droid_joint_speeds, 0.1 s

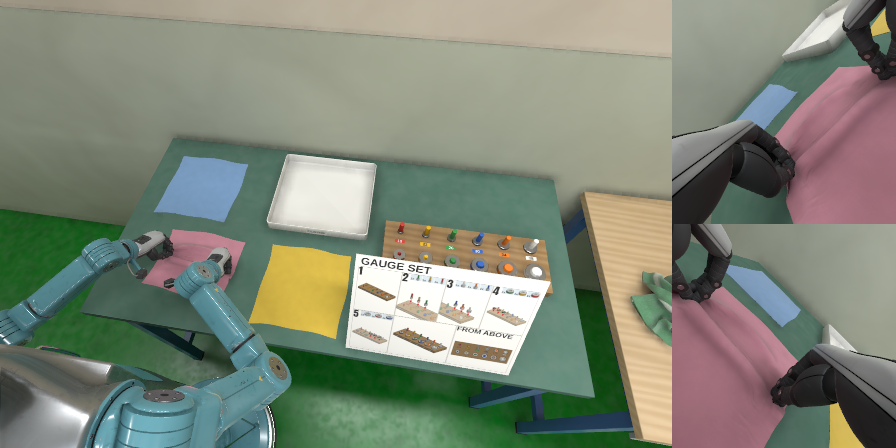R joints 24 17 -46 107 -2 -82 50, 455 -90 856, 2 1 -100, 100 -1 2, 0, tips 15 47 124, 22 52 126, 6 48 126. L joints 24 19 -39 104 7 -74 33, 479 109 855, 2 0 -100, -98 18 -2, 0, tips 17 -48 120, 22 -57 125, 4 -54 123. Torso joints 363. Base. Camera 81 -500 1834, 51 9 -86, 15 -99 -2

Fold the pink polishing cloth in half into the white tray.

[0.00, 0.01, 0.01, 0.00, 0.01, 0.01, 0.00, 1.00, 0.000, 0.000, 0.000, 0.000, 0.000, 0.000, 0.000, 0.000, 0.000, 0.00, -0.01, -0.01, 0.00, -0.01, -0.01, 0.00, 1.00, 0.000, 0.000, 0.000, 0.000, 0.000, 0.000, 0.000, 0.000, 0.000, 0.000, 0.000, 0.000, 0.00]
